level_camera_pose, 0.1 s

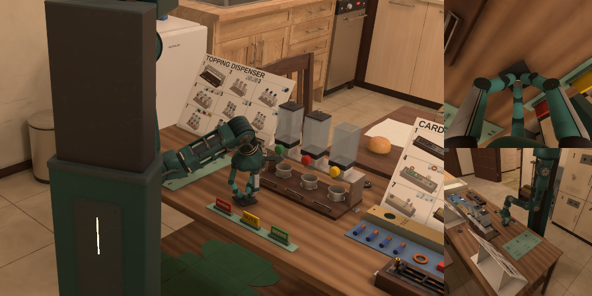R 119 851 1467, 0 100 0, -48 0 -88, 11, tips 0 -14 152, 12 7 152, -12 7 152. Base. Camera 883, 2 43 90, 100 -6 0
R530713617500600500452500412011t500500500i500500500m500500500 B500500500

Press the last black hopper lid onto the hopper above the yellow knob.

R531706617502600504452504412000t500515492i480489487m520488487
